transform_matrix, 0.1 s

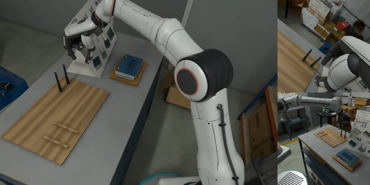R 506 -564 199, 5 2 -100, 95 -30 4, 24, tips 22 34 176, 22 96 178, 9 62 104, -14 57 93, -30 55 84. Camera 360 102 726, -14 -66 -74, -99 8 11
matrix: 0.298 0.953 0.052 0.506 0.954 -0.299 0.020 -0.564 0.035 0.044 -0.998 0.199; gripper: 0.024; thumb: 0.022 0.034 0.176; index: 0.022 0.096 0.178; middle: 0.009 0.062 0.104; ring: -0.014 0.057 0.093; little: -0.030 0.055 0.084

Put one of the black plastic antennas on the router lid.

matrix: 0.275 0.958 0.075 0.559 0.960 -0.278 0.025 -0.562 0.044 0.065 -0.997 0.196; gripper: 0.023; thumb: 0.022 0.036 0.176; index: 0.022 0.098 0.178; middle: 0.009 0.062 0.105; ring: -0.014 0.056 0.093; little: -0.030 0.055 0.085
